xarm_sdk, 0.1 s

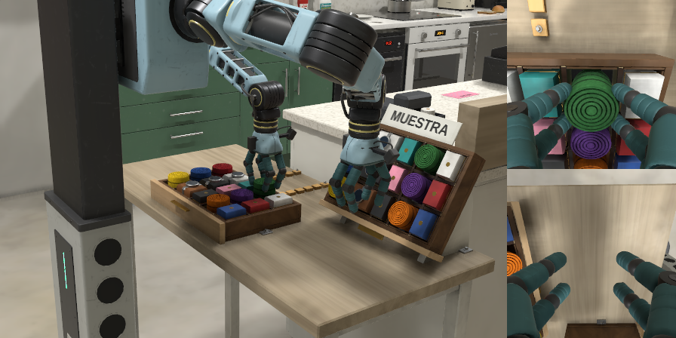R 334 -337 171, 1 0 -100, -100 0 -1, 49, tips 18 -32 131, 19 33 131, -19 32 131, -19 -31 131. L 372 51 85, 0 0 -100, 0 -100 0, 37, tips 19 27 130, 19 -27 130, -19 -27 131, -19 27 131. Base. Camera -554 -1282 662, 53 79 -32, 83 -55 1
right.set_servo_cartesian([333.9, -337.2, 171.3, -179.7, 0.0, -89.9])
right.set_gripper_position(370)
right.move_thumb(18.3, -32.3, 131.4)
right.move_index(18.6, 32.5, 131.4)
right.move_middle(-18.6, 31.7, 130.7)
right.move_ring(-18.6, -31.4, 130.6)
left.set_servo_cartesian([372.4, 51.5, 85.0, -179.9, 0.1, 0.2])
left.set_gripper_position(284)
left.move_thumb(18.6, 26.8, 130.3)
left.move_index(18.6, -26.8, 130.5)
left.move_middle(-18.6, -27.3, 130.9)
left.move_ring(-18.6, 27.3, 130.6)
base.move(0.0, 0.0, 0.0)

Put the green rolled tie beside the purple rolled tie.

right.set_servo_cartesian([333.8, -337.2, 171.3, -179.7, 0.0, -89.9])
right.set_gripper_position(368)
right.move_thumb(18.2, -32.3, 131.4)
right.move_index(18.6, 32.4, 131.5)
right.move_middle(-18.6, 31.8, 130.7)
left.set_servo_cartesian([371.8, 51.7, 69.6, -179.8, -0.5, 0.3])
left.set_gripper_position(169)
left.move_thumb(18.6, 9.9, 125.4)
left.move_index(19.6, -0.8, 120.5)
left.move_middle(-17.6, -0.3, 120.9)
left.move_ring(-17.6, 0.4, 120.6)
base.move(0.1, -0.1, 0.0)
